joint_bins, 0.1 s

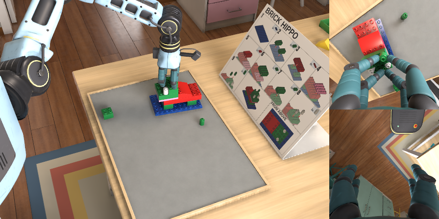R joints -14 133 28 98 132 -92 -66, 413 -322 347, 0 0 -100, 0 100 0, 112, tips 19 -66 131, 19 66 131, -19 66 131, -19 -66 131. L joints 25 119 -52 99 -66 65 -94, 290 585 120, 0 0 -100, 18 -98 0, 13, tips 19 12 131, 19 -17 130, -19 -6 131, -19 8 131. Torso joints 579. Base. Camera 584 -305 913, -23 68 -70, 94 33 0

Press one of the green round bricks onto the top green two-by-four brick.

128 128 128 128 128 128 128 255 128 128 128 128 128 128 128 128 128 128 128 128 127 128 138 126 129 137 129 59 128 132 128 128 124 128 128 120 128 128 134 128 128 128 128 128
